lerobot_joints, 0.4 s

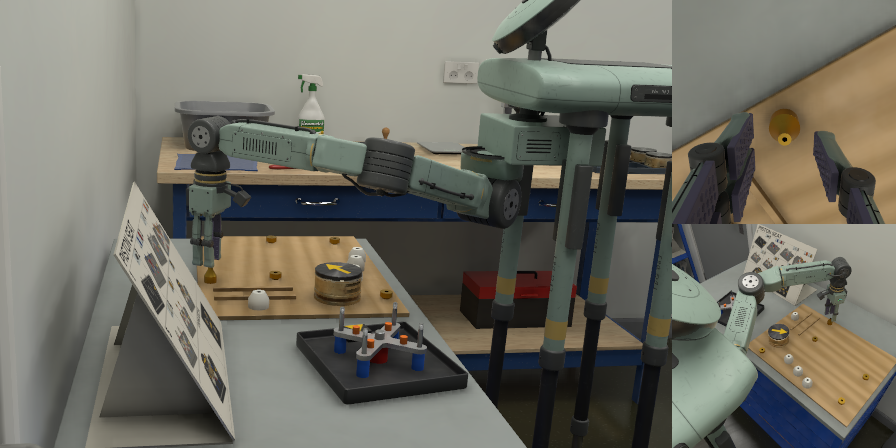R joints -41 108 92 76 -108 -92 -6, 820 16 920, 0 0 -100, -50 -87 0, 41. Torso joints 617. Base. Camera 874 1636 1415, -18 -95 -25, -98 18 5
{"j1.pos": -40.8, "j2.pos": 107.6, "j3.pos": 92.5, "j4.pos": 76.4, "j5.pos": -107.9, "j6.pos": -91.9, "j7.pos": -5.6, "grip.pos": 34, "t1.pos": 617.5, "forward.pos": 0.0, "left.pos": 0.0, "turn_left.pos": 0.0}

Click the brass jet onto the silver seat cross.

{"j1.pos": -41.3, "j2.pos": 105.5, "j3.pos": 93.3, "j4.pos": 78.2, "j5.pos": -106.1, "j6.pos": -90.1, "j7.pos": -6.5, "grip.pos": 34, "t1.pos": 617.5, "forward.pos": 0.2, "left.pos": 0.2, "turn_left.pos": 0.0}
